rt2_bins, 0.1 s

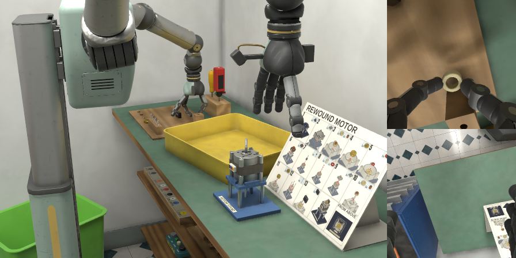R 362 -558 1229, 0 0 -100, 0 100 0, 126, tips 0 -75 145, 23 74 147, 0 74 147, -23 74 147. L 455 679 859, 1 0 -100, 96 -27 1, 19, tips 0 20 145, 23 -94 136, 0 -17 146, -23 -93 137. Base. Camera 13 -1437 1528, 19 93 -32, 98 -21 -3

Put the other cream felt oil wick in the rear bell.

0 128 128 128 128 128 128 0 128 128 128 128 128 128 128 128 128 128 128 128 128 123 144 128 128 128 246 128 128 128 128 128 128 128 128 128 128 128 128 128 128 128
